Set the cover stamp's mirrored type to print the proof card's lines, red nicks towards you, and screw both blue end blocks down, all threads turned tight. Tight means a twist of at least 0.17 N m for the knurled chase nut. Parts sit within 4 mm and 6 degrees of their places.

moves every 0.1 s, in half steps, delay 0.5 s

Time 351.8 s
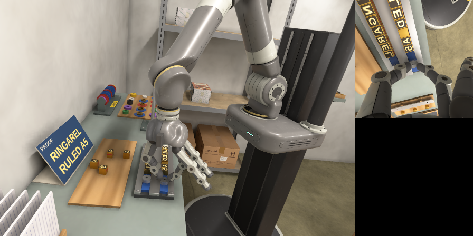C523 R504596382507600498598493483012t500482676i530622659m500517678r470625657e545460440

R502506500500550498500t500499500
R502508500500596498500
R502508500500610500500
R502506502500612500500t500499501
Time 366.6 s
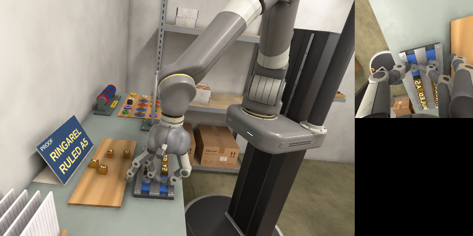C523 R504599381500600499403500526015t500480674i530595676m500519677r470594676e564460416

R501496508502486500500t500498500
R499490506500466500500
R500492502500444500500
R500496500500430500500
R500500498500424500500t500499500i500510495m500501500r500510495
R500500500500420500500t500498501i500519489m500502501r500519489
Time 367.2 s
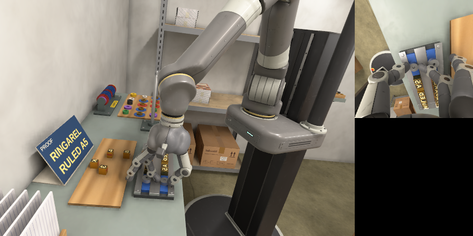C523 R504599381500600500403500525020t500478674i530595676m500521677r470594676e564460417

R500500500500420500500t500497501i500520488r500520488
R500500498500426500500i500518488m500502501r500518488
R500506500500442500500i500512491r500513491
R500510500500464500500i500508494r500508494
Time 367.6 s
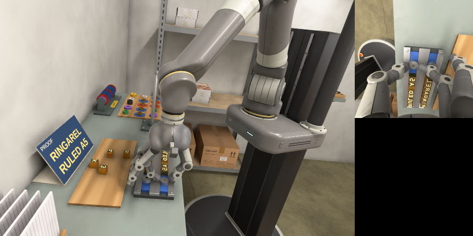C523 R504598382500600500401500486021t500477674i530595676m500521677r470594676e562459420

R500514500500488500500
R500514502500506500500t500503500i500502498m500496500r500502498
R502514502t500499501
hold
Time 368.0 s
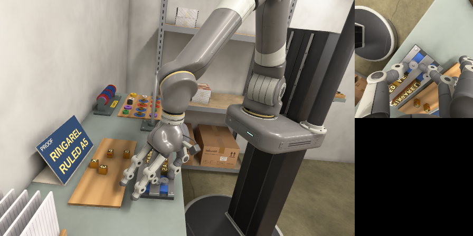C523 R504598382500600500427500432025t500475675i530616664m500523678r470616664e559458424

Rm500496501
Rt500499500
Rm500496500
Rt500505499i500499501m500494498r500502498
